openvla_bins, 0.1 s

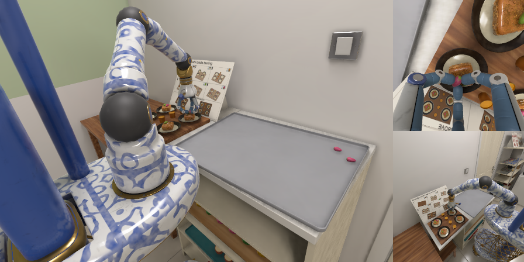R -31 -92 1055, 11 88 47, -71 -26 66, 13, tips 0 -16 132, 12 7 132, -12 6 132. Base. Camera 460, -11 -88 -46

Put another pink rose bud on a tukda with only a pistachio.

128 130 129 128 128 128 18 128 128 128 128 128 128 128 128 128 128 128 128
